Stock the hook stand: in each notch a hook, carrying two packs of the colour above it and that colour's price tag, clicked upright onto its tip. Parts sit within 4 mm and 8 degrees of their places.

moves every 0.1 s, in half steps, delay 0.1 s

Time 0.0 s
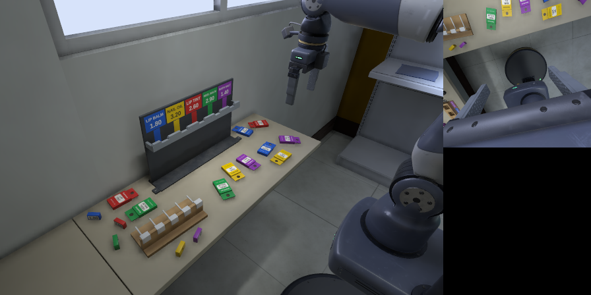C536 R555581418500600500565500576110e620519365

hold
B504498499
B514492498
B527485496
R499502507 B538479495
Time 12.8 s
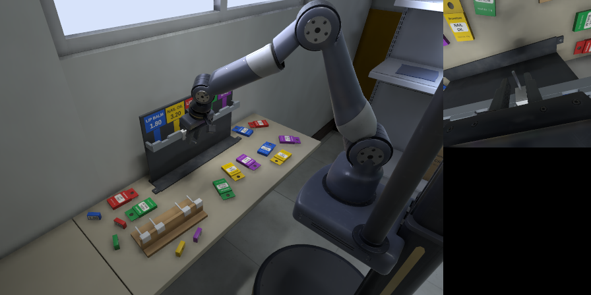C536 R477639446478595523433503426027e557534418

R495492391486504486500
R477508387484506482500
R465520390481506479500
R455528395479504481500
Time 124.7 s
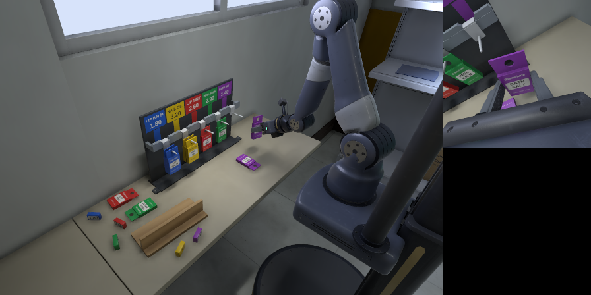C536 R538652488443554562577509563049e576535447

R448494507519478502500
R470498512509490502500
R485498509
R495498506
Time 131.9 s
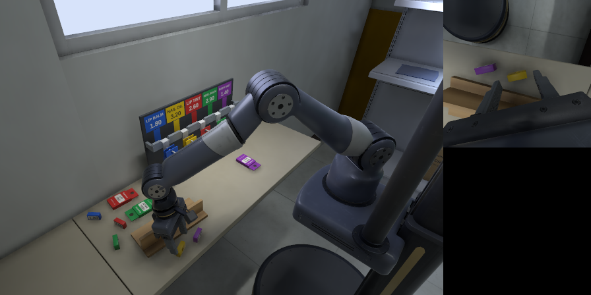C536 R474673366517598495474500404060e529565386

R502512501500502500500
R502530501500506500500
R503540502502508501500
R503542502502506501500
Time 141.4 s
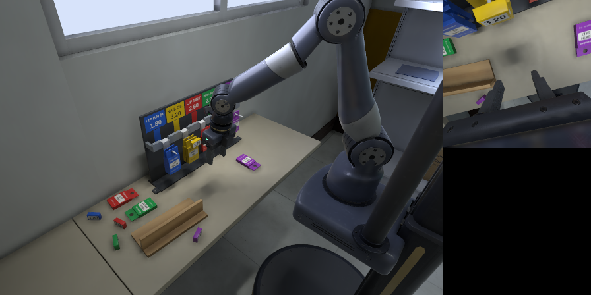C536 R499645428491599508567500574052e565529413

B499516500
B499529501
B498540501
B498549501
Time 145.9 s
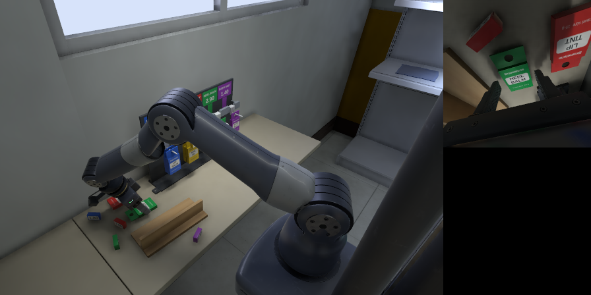C536 R436681405531591528432501573064e478571372

hold
R503498500
hold
hold
R503498500500500500482
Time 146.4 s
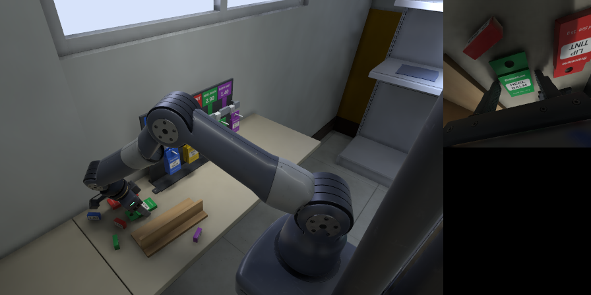C536 R436683405531591528432500573064e478572372

hold
hold
hold
R503496500
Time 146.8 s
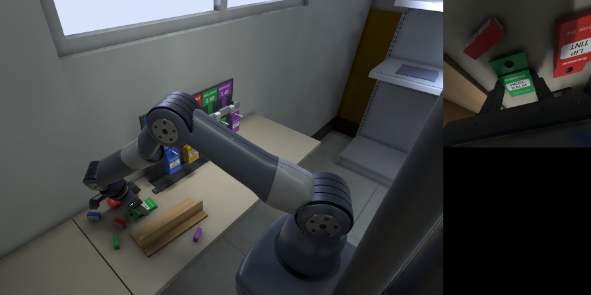C536 R436683405531591528432501573049e478572372

R503484500
R508470496502500501497
R527456489502500504497
R549448481502502507500
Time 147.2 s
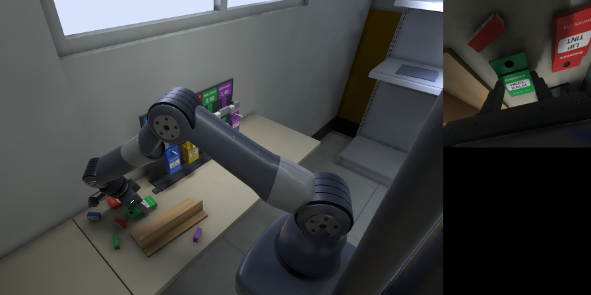C536 R437679405531591529432500573049e479570371

R571440488504506514500
R586440503508510522500
R595446523509514533500
R599452537508520540500
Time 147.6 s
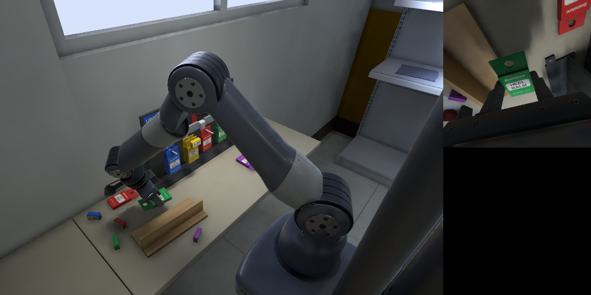C536 R453667404519593532437487576049e491551369

R597462548505526545500
R597468558504530549500
R592474562502534551500
R589476568501538552500
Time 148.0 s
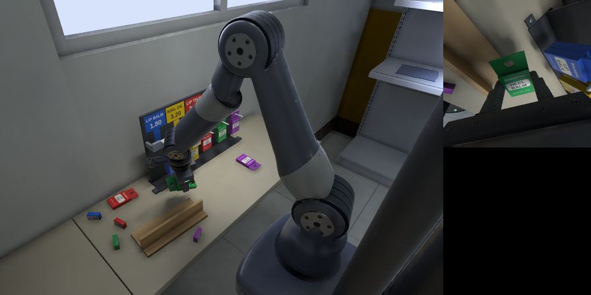C536 R474659415493594534462466586049e514533372

R584480574501542552500
R579482577498542553500
R576484577496542553500
R571484578497540552500
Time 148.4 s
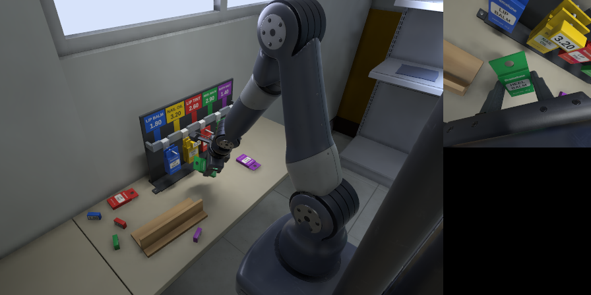C536 R492655430467586539507461592049e532528379

R568486584497540552500
R566486590497540554500
R562488592497534554500
R556490592500530554500
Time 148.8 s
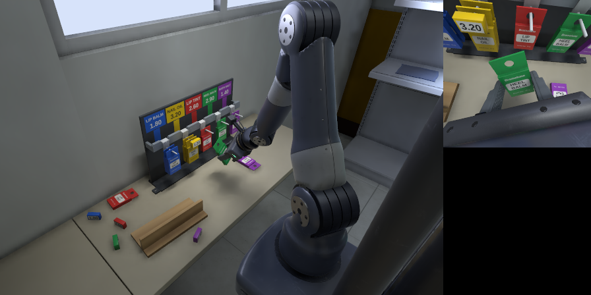C536 R506652449448570549547476585049e543531391

R542492594500524551500
R529494591501518547500
R512498571502512533500
R496500546502506517500
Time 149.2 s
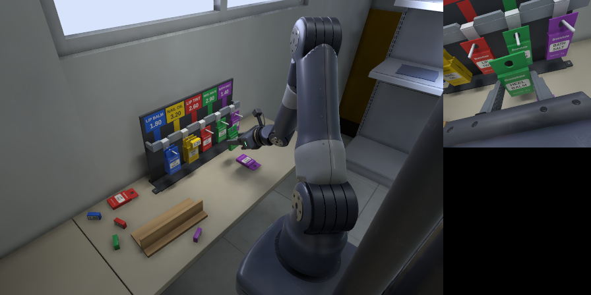C536 R514651469435549558566498575049e553540407

R490498525502502507500
R492498509
R496498502
R500500500500500500500
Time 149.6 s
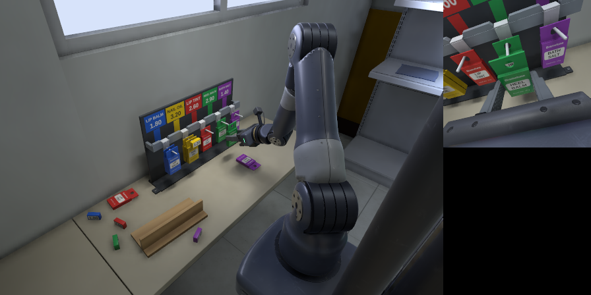C536 R512651474434545559567500574049e553544412

R500500500
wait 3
R500498497
hold
R500500497
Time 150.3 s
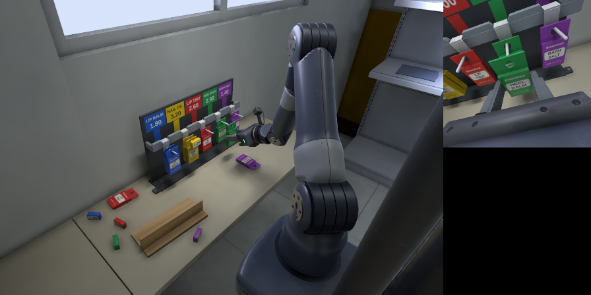C536 R512651474434545559567501574049e553544412

hold
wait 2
R495498503
R487498510
R483498515
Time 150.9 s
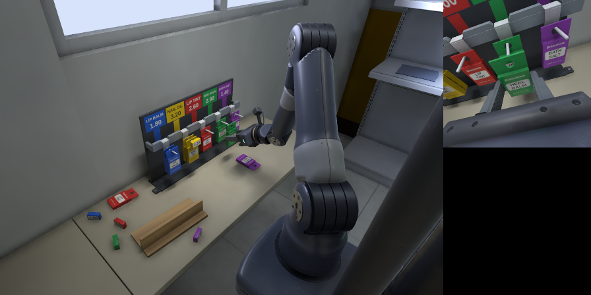C536 R511651474434545559567501574049e553545412

R482498516
R482500516
R480502515
R483502515
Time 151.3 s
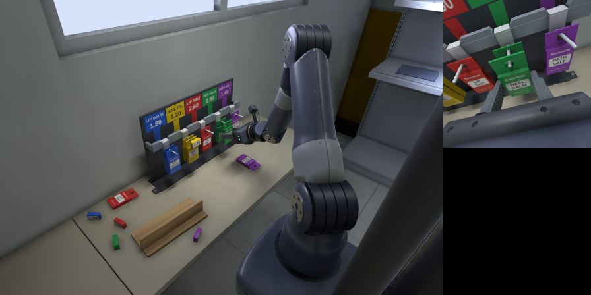C536 R507651478434545559567501574049e550546413

R487502513
R492504506
R496504502
hold
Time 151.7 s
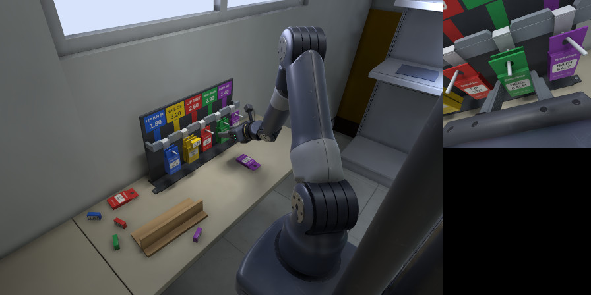C536 R504652480434545559567501574049e548547414

hold
hold
R501498498500500500515
hold
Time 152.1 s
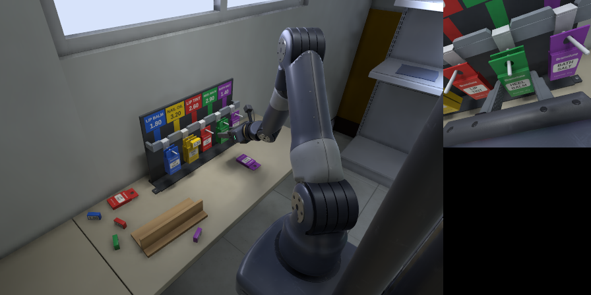C536 R504652480434545559567500574049e548547414

hold
hold
R505500494
R514500486
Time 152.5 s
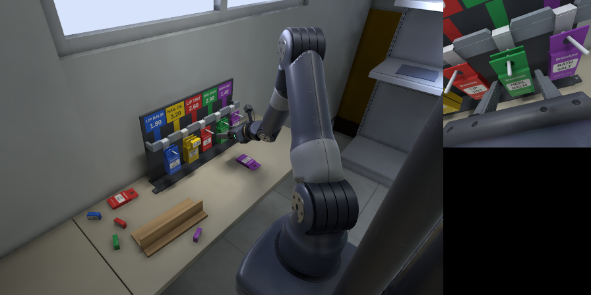C536 R504652480434545559567500574064e548547414

R525500479495506503500
R533500478488518506500
R538504479477532510500
R535508485465548515500
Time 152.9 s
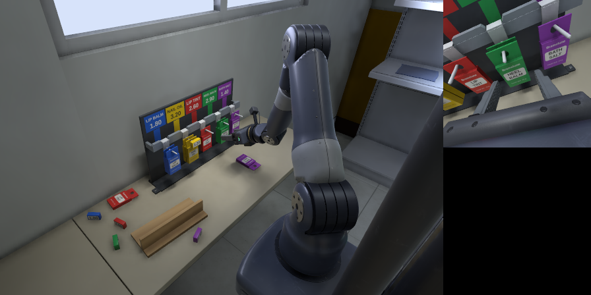C536 R510653476438548562574507567064e550546413

R533512491458558520500
R529512493458562523500
R528512494460564524500
R525514495460564527500
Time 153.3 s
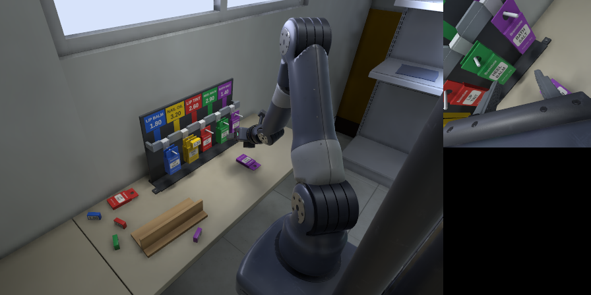C536 R517655475459560568591535523064e547541407

R525514495463566529500
R522514495465566531500
R521514496466564532500
R519514495467566535500
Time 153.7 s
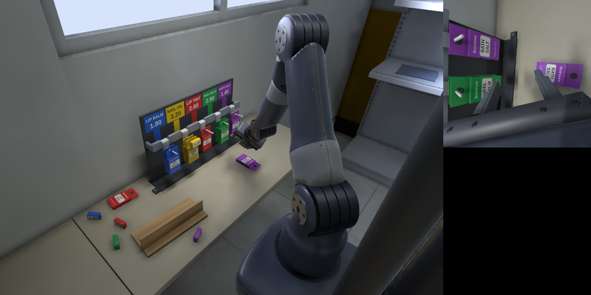C536 R523659474478573565577553466064e544539404

R518514494468566536500
R517514495470564537500
R517516495467568540500
R517516495465572543500
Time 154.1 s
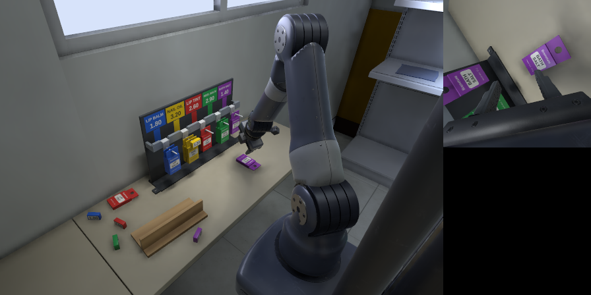C536 R526662473487583554533555423064e544538403

R513518493465572546500
R512520494464572548500
R509522495465570546500
R508522496466566545500
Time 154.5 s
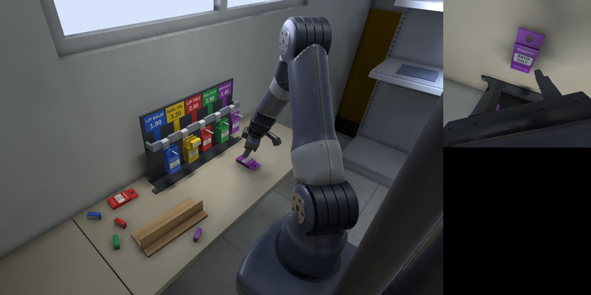C536 R529667472482591538468531410064e547540407

R505522497471554539500
R503520497480538528500
R501516498490522515500
R501512498497510507500
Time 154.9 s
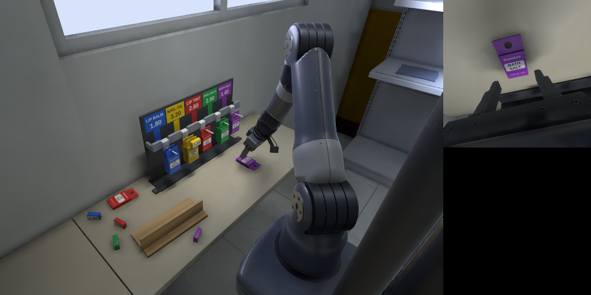C536 R530672471471591529433502426064e551545412

R501506498499502502500
R501502498
hold
hold
R500514500
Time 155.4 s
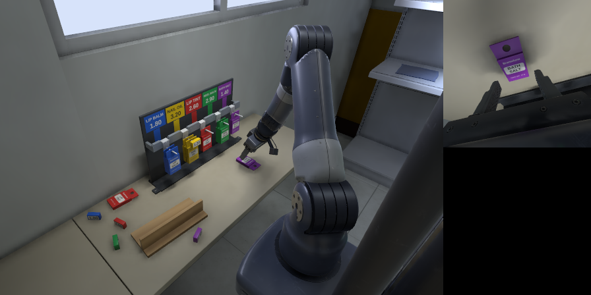C536 R530673471470591529431500428064e552546413

R500530500
R501540498
R501540498
R502528501
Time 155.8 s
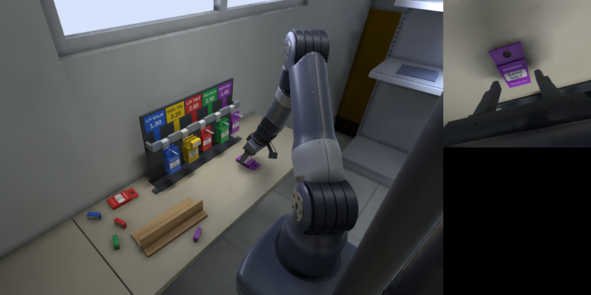C536 R530679471470591528431500427064e551550417

R500512500
R500504497
hold
hold
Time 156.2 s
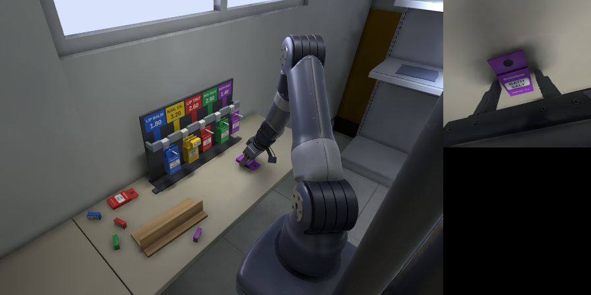C536 R530683471470591529431500427064e551553419

hold
R501498498500500500483
hold
hold
hold
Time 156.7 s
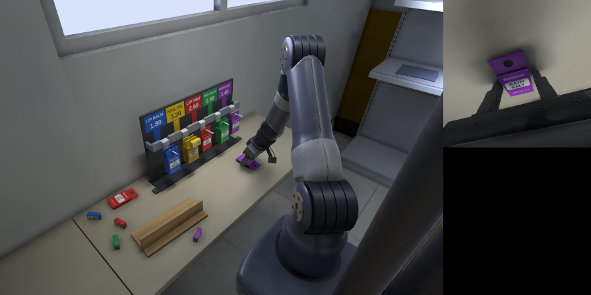C536 R530683471470591528431500427052e551553419

R500500500500500500496
hold
R501494498
R501482498
R502470501505492494500
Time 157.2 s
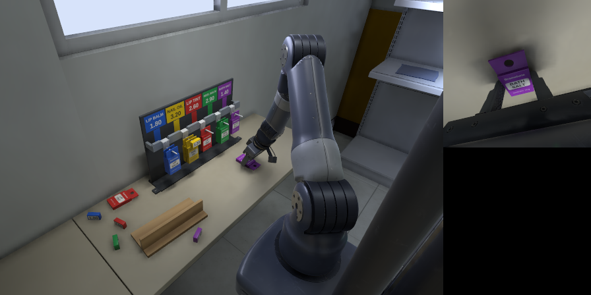C536 R530682471470591528431500427049e551552419

R504462501512476482500
R507462503520462470500
R511464509526450462500
R510470510528444459500
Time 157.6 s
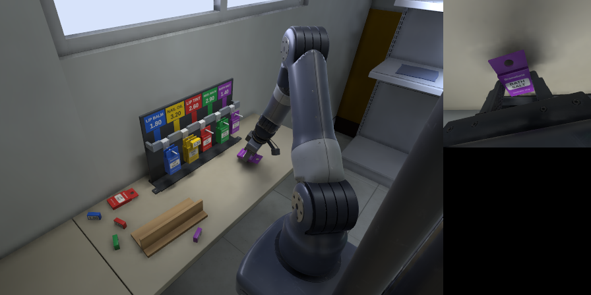C536 R532674472479592533450519415049e550547414

R510474510530442457500
R508476512531442458500
R508476512530442460500
R507476511530440460500
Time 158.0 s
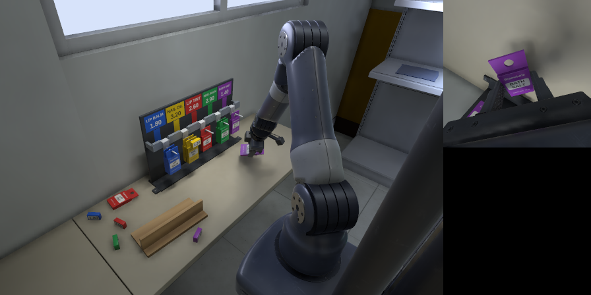C536 R533669475489588547501547412049e547543409

R506474515533434457500
R506474515534430455500
R503474515534430458500
R500474516536430462500
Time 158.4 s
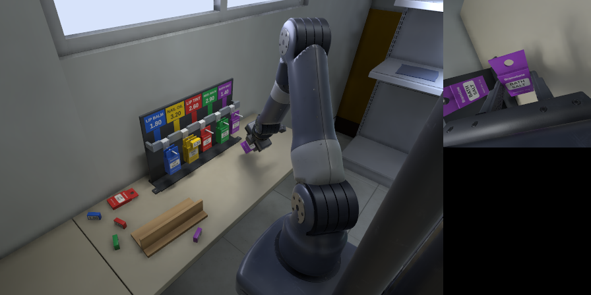C536 R534663478488577562557557441049e547541407

R500474516536428462500
R497474516537428463500
R495474516539428468500
R492476516541428469500
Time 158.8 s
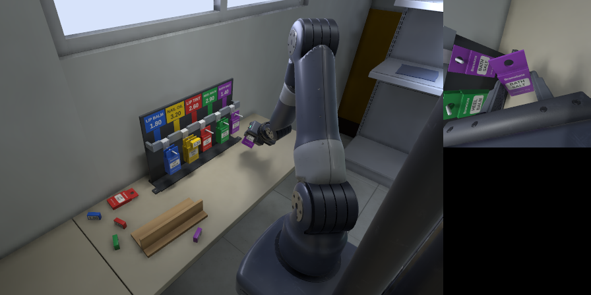C536 R533658482470564571589545497049e552541409

R489476517542428470500
R486478517541432474500
R485482519540436476500
R482486519534448481500
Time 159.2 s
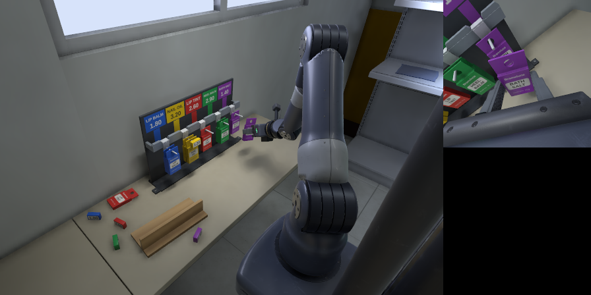C536 R530653486445550566582517555049e560545413

R480490518523466488500
R484494513512482494500
R488498508507492498500
R493500505
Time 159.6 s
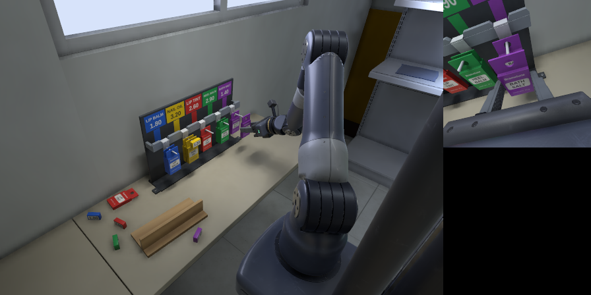C536 R527651489434545560567501574049e563549416

R499498502500500500500
R501498498
hold
hold
R493500505
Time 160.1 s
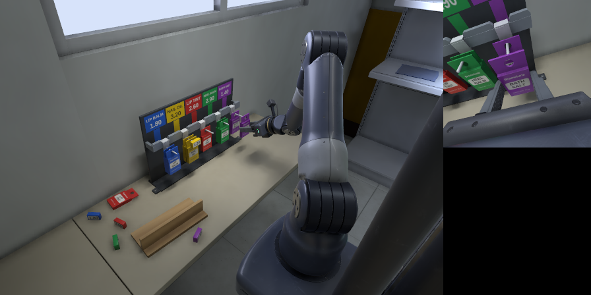C536 R526651490433545560567501574049e563549417

R487500510
R483500512
R483498515
R482498516
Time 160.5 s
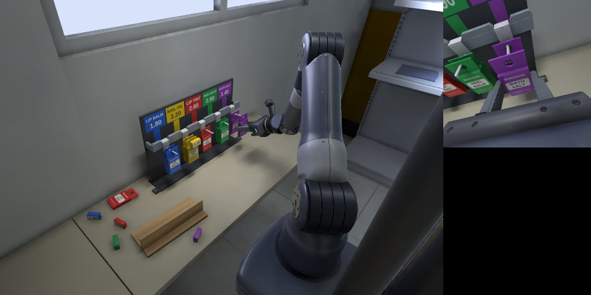C536 R524651492433545559567501574049e561550417

R480500515
R483502515
R488504511
R493504505
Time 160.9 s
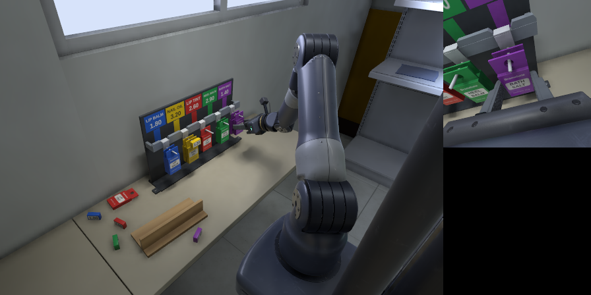C536 R520652496434545559567501574049e559552419

R496502502
hold
hold
hold
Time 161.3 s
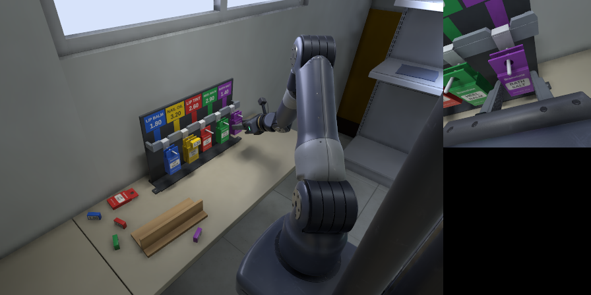C536 R519653497434545559567501574049e558553420

R501500498502500501540
R501500498502500501540
R500498500500500500539
hold
R500498497
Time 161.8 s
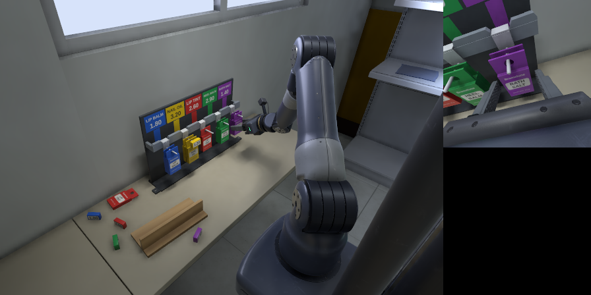C536 R519653497433545560567501574070e558553420

hold
hold
hold
R505500494
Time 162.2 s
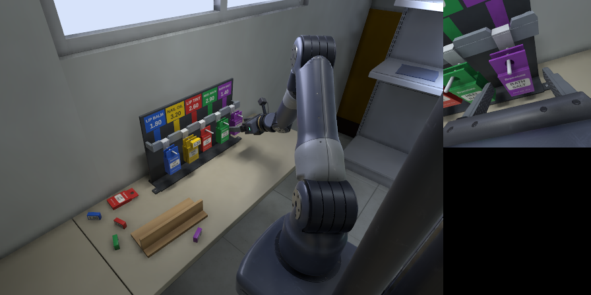C536 R519653497433545560567501574091e558553420

R515500484
R525496463496504502500
R526492439487510503500
R514488416476520504500
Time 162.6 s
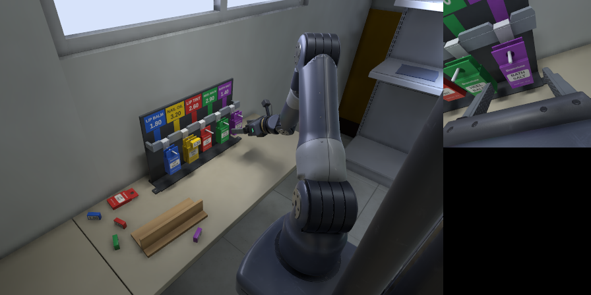C536 R522652491434546560569503573091e560551418

R493486394467530506500
R472488385462536505500
R459488382461536504500
R448488383461534504500
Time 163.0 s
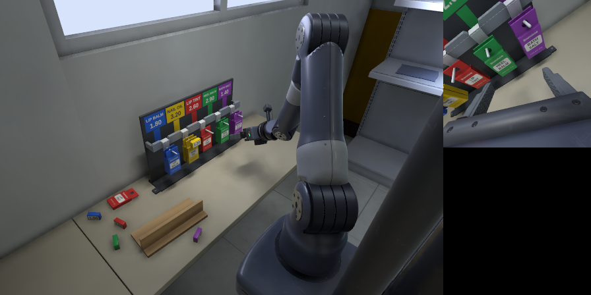C536 R520650468447559561583522552091e555538405

R440490387462532505500
R432492390462530505500
R426494394465528505500
R418496398465526505500
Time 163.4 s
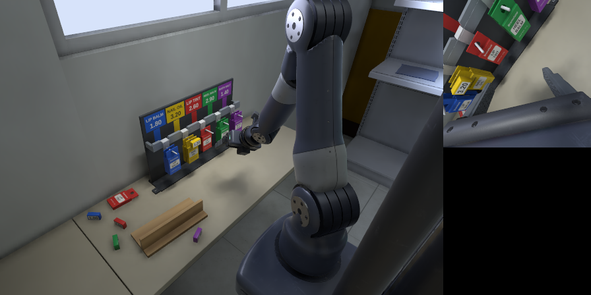C536 R507648444459574554591535522091e545527385

R412500402462524505500
R408504410462526505500
R405508417463526504500
R400512424462526503500
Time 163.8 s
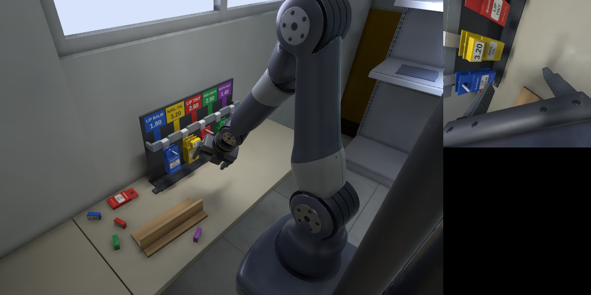C536 R489647424466586539592539493091e538524371

R398514432460528501500
R397516442459530500500
R394520450458532497500
R394526463460530496500
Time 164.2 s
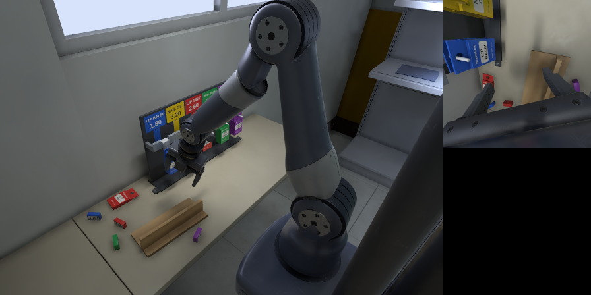C536 R468651409474595519587532461091e527527370

R392530474461530497500
R391536489464528497500
R391544501467526493500
R396548516471520494500
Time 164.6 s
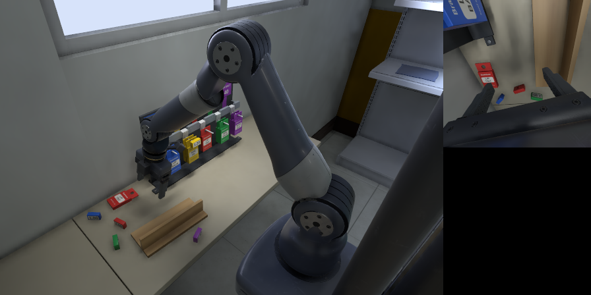C536 R444658404481598497576513436091e509538376

R401554530477516497500
R420552538486510499500
R440546539494506501500
R461534532499502502500
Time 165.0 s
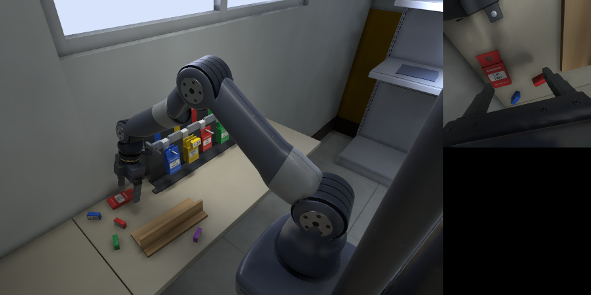C536 R424669409484597484569499428091e493557386

R475522524
R487510516
hold
R503500503
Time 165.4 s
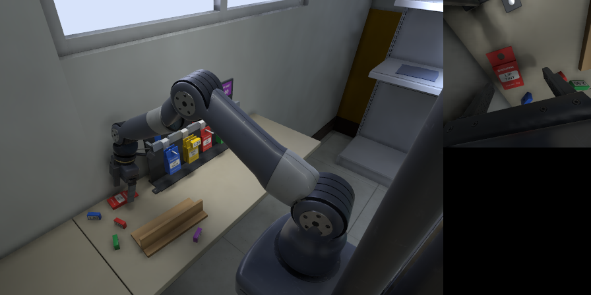C536 R419674413483597484569499427091e488567389

hold
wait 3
R503498503
hold
hold
